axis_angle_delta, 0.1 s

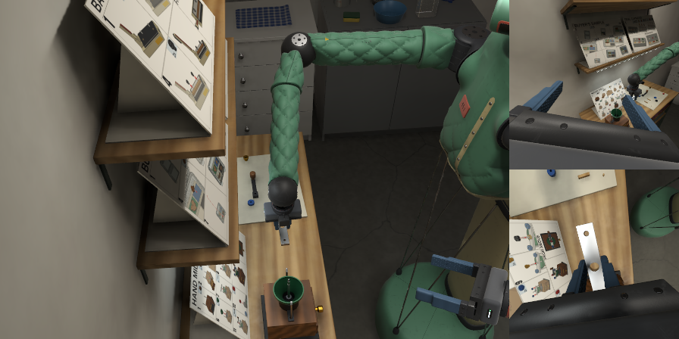R 736 98 220, -1 -18 -98, -100 1 1, 26. L 528 610 683, 82 -55 -16, -57 -74 -35, 110. Base. Camera 863 1073 1495, -4 -70 -72, -99 10 -5

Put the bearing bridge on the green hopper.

right position: 0.2 5.0 2.0; rotation: 0.66 -0.73 0.17 0.2; gripper: 0.0
left position: 0.0 0.0 0.0; rotation: -0.58 -0.81 -0.11 0.1
base: 0.0 0.0 0.0
